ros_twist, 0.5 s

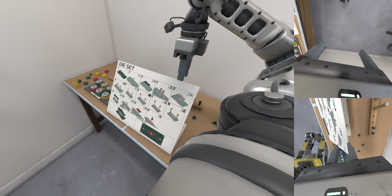R 249 -396 1083, 0 0 -100, 14 -99 0, 27. L 449 187 1144, 0 0 -100, 0 100 0, 110. Base. Head -46 40. Camera 99 -62 1267, 53 -55 -64, -72 -70 0

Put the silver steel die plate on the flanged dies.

right_twist: {linear: {x: 0.000, y: 0.000, z: 0.000}, angular: {x: 0.00, y: 0.00, z: 0.00}}
right_gripper: {position: 0.027}
left_twist: {linear: {x: 0.000, y: 0.001, z: 0.000}, angular: {x: 0.00, y: 0.00, z: 0.00}}
left_gripper: {position: 0.110}
cmd_vel: {linear: {x: 0.161, y: 0.008}, angular: {z: 0.189}}
head: {pan: 0.00, tilt: 0.00}
